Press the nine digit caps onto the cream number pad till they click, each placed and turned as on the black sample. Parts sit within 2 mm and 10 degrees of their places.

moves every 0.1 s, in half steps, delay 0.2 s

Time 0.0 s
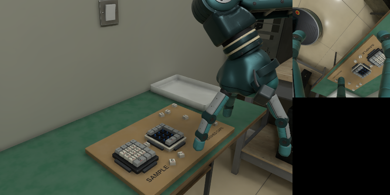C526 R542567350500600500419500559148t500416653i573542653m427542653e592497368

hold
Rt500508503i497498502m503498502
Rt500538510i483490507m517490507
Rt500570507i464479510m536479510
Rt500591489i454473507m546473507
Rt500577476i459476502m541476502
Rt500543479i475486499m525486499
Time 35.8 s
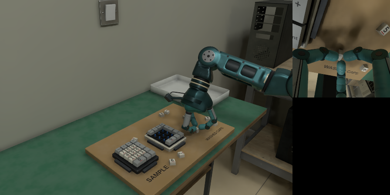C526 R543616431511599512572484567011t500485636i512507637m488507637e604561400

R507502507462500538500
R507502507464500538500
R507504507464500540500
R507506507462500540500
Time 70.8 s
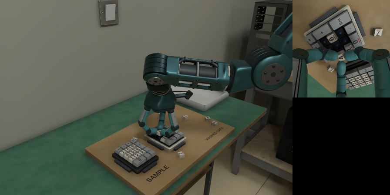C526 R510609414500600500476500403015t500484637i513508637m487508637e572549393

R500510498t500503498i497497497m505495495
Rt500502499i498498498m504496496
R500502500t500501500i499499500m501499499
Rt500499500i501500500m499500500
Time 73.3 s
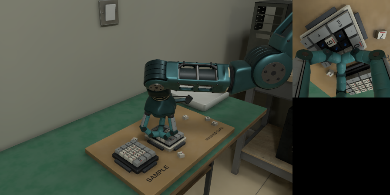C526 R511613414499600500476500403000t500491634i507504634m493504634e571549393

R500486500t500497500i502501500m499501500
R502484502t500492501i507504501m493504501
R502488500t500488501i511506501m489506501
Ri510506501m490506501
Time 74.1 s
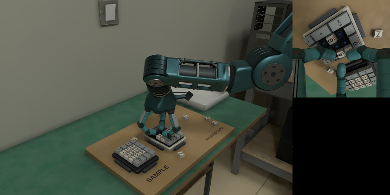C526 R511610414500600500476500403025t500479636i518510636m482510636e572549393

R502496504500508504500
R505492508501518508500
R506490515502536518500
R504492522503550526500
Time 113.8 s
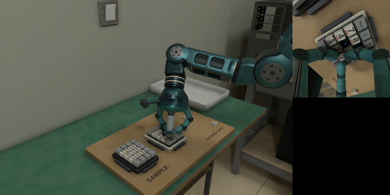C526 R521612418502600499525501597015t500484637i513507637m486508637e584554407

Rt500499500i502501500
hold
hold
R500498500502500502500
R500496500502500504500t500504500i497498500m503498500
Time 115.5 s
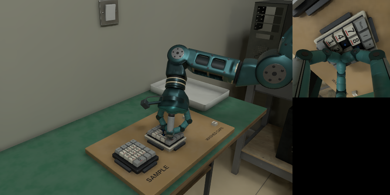C526 R521613418500600500525500597002t500491635i508504635m492505635e585554407

R500506500t500502499i496498498m504498498
R500494500t500504499i494497497m506497497
R500488500t500500499i498499498m502499498
R502484500t500492501i506503500m494503500
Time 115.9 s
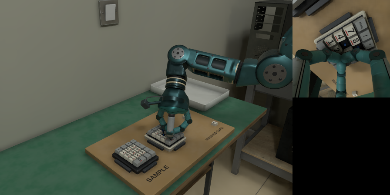C526 R521613418500600500525500597001t500491635i508504635m492505635e585554407

R502488498t500487502i511506501m489506501
R502494498t500489502i511506502
hold
hold
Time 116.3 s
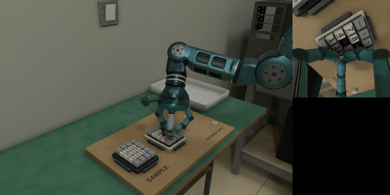C526 R521611418500600500525500597018t500481636i514508635m485508635e585554407

hold
hold
R511496507500508500500
R524494515500516500500
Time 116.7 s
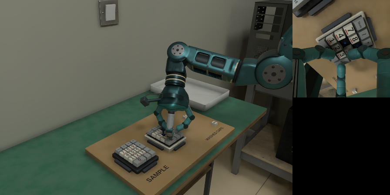C526 R521611418500600500525500597027t500478637i519511636m482511636e585554407

R545496527500532500500
R565498539500548500500
R584500549500562500500
R595500556500570500500
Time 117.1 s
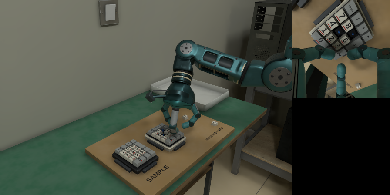C526 R527610422500600500540500592027t500478637i519511636m481511636e590556406

R599500559502574500500
R597500560502574500500
R589504555502568500500
R576506546502558498500
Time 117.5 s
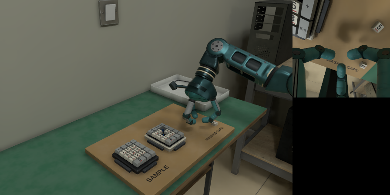C526 R546609433499600500579501561027t500478637i519511636m481511636e606561401

R554508534502542498500
R535508522502526498500
R515506510
R504504504
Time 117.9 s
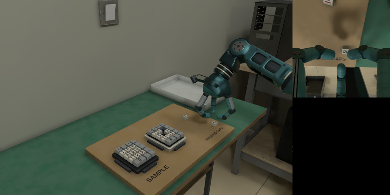C526 R560611442500600500596501529027t500478637i519511636m481511636e615562394

R500502500500500500500
hold
hold
hold
R500514500
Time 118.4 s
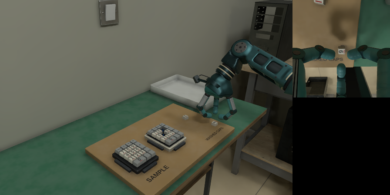C526 R561611442500600500597500526027t500478637i519511636m481511636e616562393

R502526502
R502528500
R500524500t500501500
R500518500t500502500i499499500m501499500
R500512500
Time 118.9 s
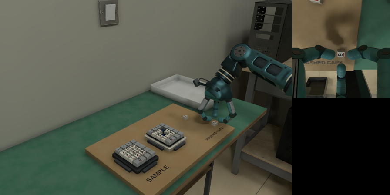C526 R562615443500600500597500526027t500478637i519511636m481511636e616562393

hold
hold
Rt500502500i498499500m502499500
Rt500505500i496498500m504498500
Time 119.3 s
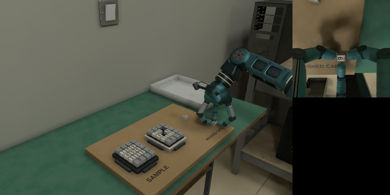C526 R562618442500600500597500526024t500480637i518510636m483510636e616562393

Ri496498500
Rt500504500i496498500m504498500
Rt500504500i496498500m504498500
Rt500499500i499500500m500500501
Rt500503497i495497496m505497496
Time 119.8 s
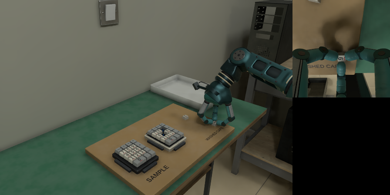C526 R562618442500600500597500526016t500485637i514508636m486508636e616562393

Rt500506495i491495493m509495493
Rt500509494i488493491m512493491
Rm512493491
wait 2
R500492500
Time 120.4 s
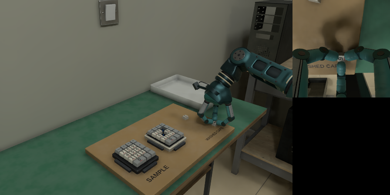C526 R562618442500600500597500526015t500485637i514508637m486508637e616562393

R500482500
R498468500502492502500
R494460497506482503500
R487460495511464509500
R483466492515448512500
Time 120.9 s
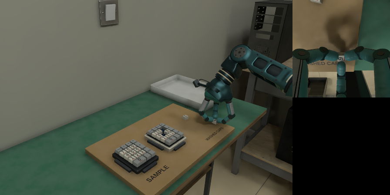C526 R562614442499600500596500527014t500485637i514508637m486508637e616562393

R479474490522434516500
R477484489528426517500
R476492487532422515500
R474494487536422514500
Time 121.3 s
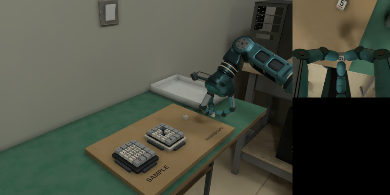C526 R558607441489599510581503558014t500485637i514508637m486508637e616562393

R475496489538424512500
R475498489539424508500
R473498489541426504500
R472498487542426501500
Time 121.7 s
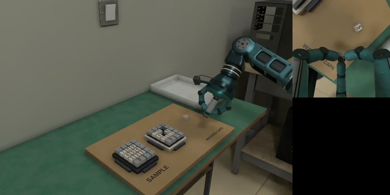C526 R553606439473594522545493589014t500485637i514508637m486508637e617562391

R472500487544426499500
R473500489546428495500
R471498489547428491500
R471496489547430489500
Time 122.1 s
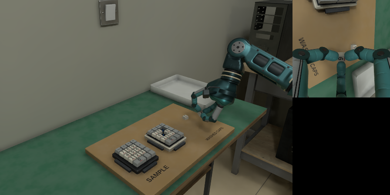C526 R547605437456585529496465594014t500485637i514508637m486508637e618562391

R471496489547430485500
R469498489546430479500
R468500487544430475500
R469502489543430473500
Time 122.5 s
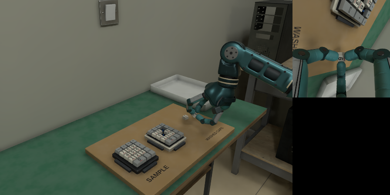C526 R540604435445577532446438558014t500485637i514508637m486508637e617562392

R469502489541430471500
R469502489539430468500
R469502489534430464500
R469502489532430462500
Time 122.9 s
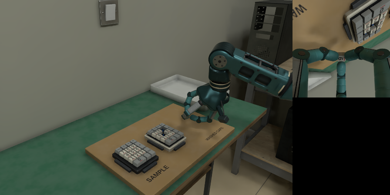C526 R534605432445579527419442503014t500485637i514508637m486508637e612562393

R469500489528428463500
R471500489524428461500
R469500491520426462500
R469502491518426462500
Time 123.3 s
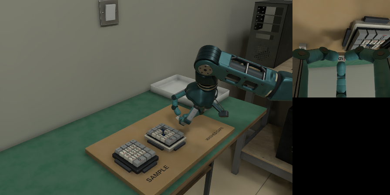C526 R528605430454586520419469450014t500485637i514508637m486508637e603561394

R471504491514424462500
R471506489510424461500
R471506491504422463500
R471506491502422466500
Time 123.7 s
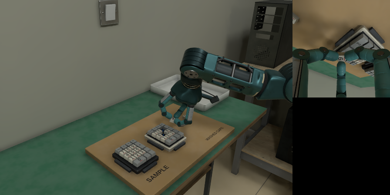C526 R523606428468594513446493416014t500485637i514508637m486508637e595559395

R473508493499430470500
R475510491497438474500
R483510494496456482500
R492508497497472490500
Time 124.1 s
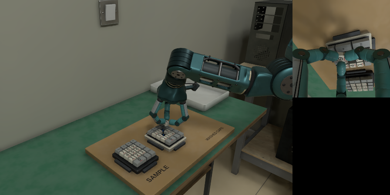C526 R517607426490599504498504400014t500485637i514508637m486508637e587556396

R498506498498486496500
R500504500500496500500
hold
hold
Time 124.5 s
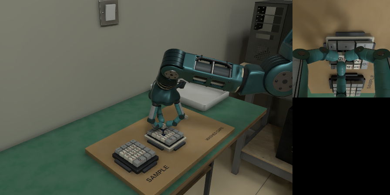C526 R514609425501600500527500404014t500485637i514508637m486508637e583555397

hold
R500504500t500507495i490495493m509495493
R500506500498500502500t500505496i492496495m507496495
R502510500t500504497i493497496m506497496
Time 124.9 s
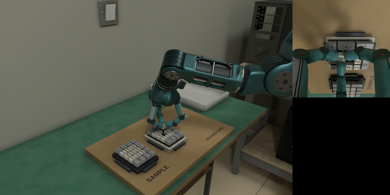C526 R514610425501600500527500404014t500485637i514508637m486508637e584555397

R502512500t500503497i495497496m505498497
R500512500m504498497
Rt500502498i497498498m503499498
Rt500501500i499499500m501499500
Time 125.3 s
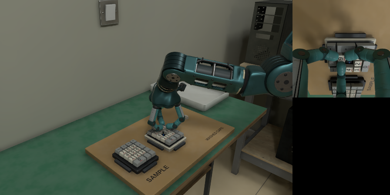C526 R514612425500600499527500404015t500485636i514508637m486508637e584555397

R500500500t500500501i501500500m499500500
Rt500498500i501501500m499501500
Rt500497500i502501500m498501500
hold
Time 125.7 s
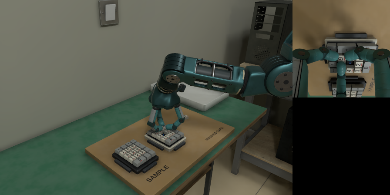C526 R514612425500600500527500404015t500485637i514508637m486508637e584555397

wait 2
R498496498
R498492496502500498500t500504500i497498500m503498500
Rt500506500i495497500m505497500
hold
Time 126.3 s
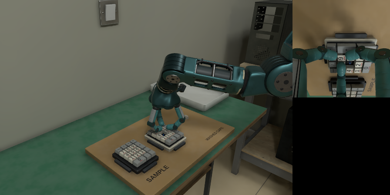C526 R514612425500600500527500404019t500482637i516509637m485509637e584555397

Rt500505500i495497500m505497500
Rt500504497i493496495m507496495
Rt500501500i498499500m502499500
R500502500
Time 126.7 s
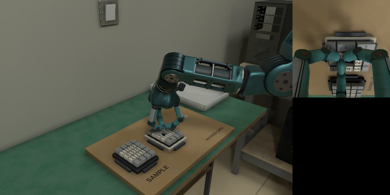C526 R514611424501600500527500404007t500488637i511506637m490506637e584555397

R500508500t500500501
R500514500
R500518500
R502524500
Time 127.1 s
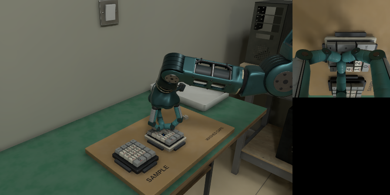C526 R514612424501600500527500404003t500490636i509505637m492505637e584555397

hold
hold
R500508500
R500494500t500495502i504502502m496502502
